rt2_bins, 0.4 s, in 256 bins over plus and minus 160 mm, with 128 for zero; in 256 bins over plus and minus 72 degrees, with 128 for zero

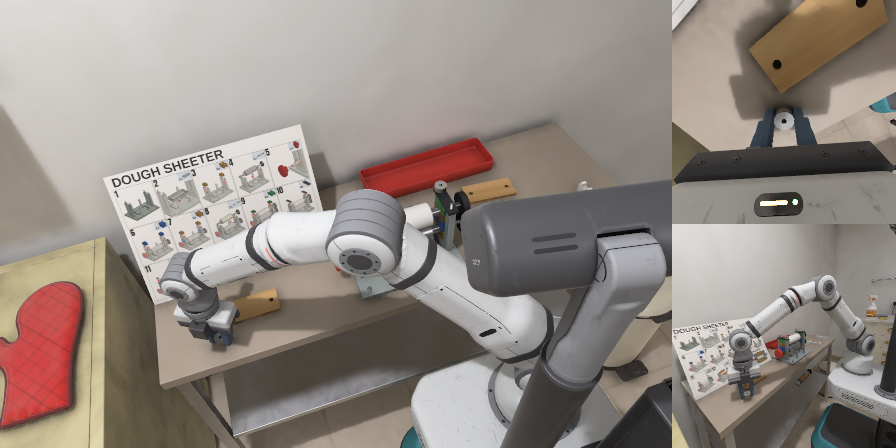R 362 546 772, 0 0 -100, -49 -87 0, 25. Base. Camera -227 367 1697, 65 -11 -75, -28 -95 -10

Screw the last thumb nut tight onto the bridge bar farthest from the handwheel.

0 129 119 155 128 128 131 255 128 128 128
